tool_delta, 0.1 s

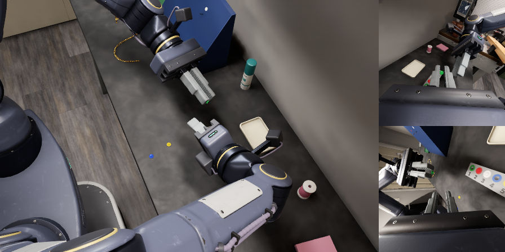R 37 607 357, -43 47 77, 45 85 -27, 19. L 55 582 422, 60 30 -74, -70 -24 -67, 9. Camera 721, 3 86 51, 100 -4 0

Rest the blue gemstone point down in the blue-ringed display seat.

R476500514483493481500 L494494506500485505499
